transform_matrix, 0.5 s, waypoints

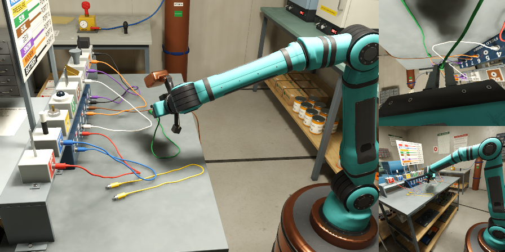R 830 -136 920, 39 -70 -60, 87 49 -1, 14. Base. Camera 842 980 1521, -10 -86 -51, -99 9 4
matrix: -0.304 0.870 0.387 0.830 0.516 0.492 -0.701 -0.136 -0.801 -0.014 -0.599 0.920; gripper: 0.014
base: 0.000 0.000 0.000

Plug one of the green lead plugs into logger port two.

matrix: -0.580 0.304 0.756 0.933 0.179 0.953 -0.245 -0.076 -0.795 -0.007 -0.607 0.945; gripper: 0.000
base: 0.000 0.000 0.001
